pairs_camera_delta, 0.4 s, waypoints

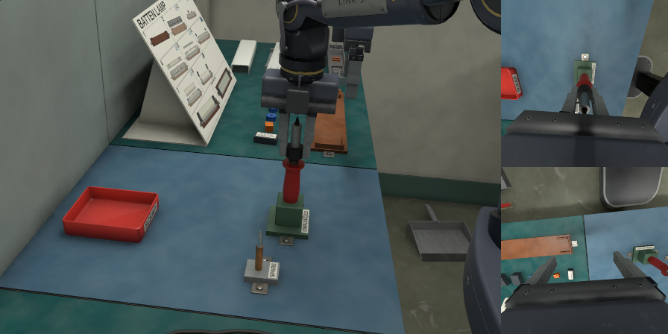R 192 -164 1017, -4 88 48, -13 47 -87, 110. L 71 -30 841, -4 87 48, 98 12 -13, 25. Base. Camera 524, 4 -87 -48

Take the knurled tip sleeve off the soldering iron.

R: position x=+0 y=+0 z=+0 rotation rx=+0.1 ry=+0.0 rz=+0.1 | L: position x=+2 y=-27 z=-15 rotation rx=+0.0 ry=+0.0 rz=+0.0 grip=-25 | base forward=+0 left=+0 turn_left=+0.0
